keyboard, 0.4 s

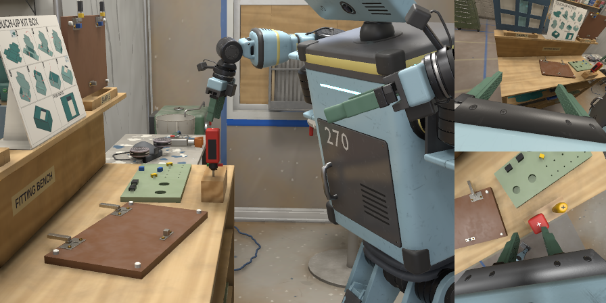R -41 328 1766, -23 97 8, 37 1 93, 46. L 171 139 814, -82 39 42, 46 1 89, 110. Base. Camera 600, 0 24 97, 100 0 0

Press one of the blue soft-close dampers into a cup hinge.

R> a21 r1 s1 k1 e16 l1
